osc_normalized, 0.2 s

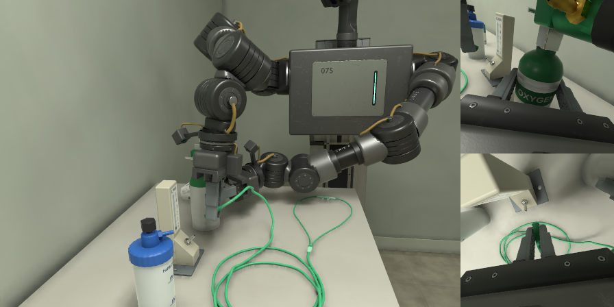R 694 -294 950, 9 -9 -99, -99 12 -10, 11. L 557 -354 932, 71 -71 -5, -71 -71 -1, 63. Camera 1290 -133 1229, -94 -20 -26, -19 98 -4

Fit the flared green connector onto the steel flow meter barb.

[0.065, -0.057, -0.066, 0.058, 0.000, 0.031, 0.99, 0.000, 0.000, 0.000, 0.000, 0.000, 0.000, 0.02]
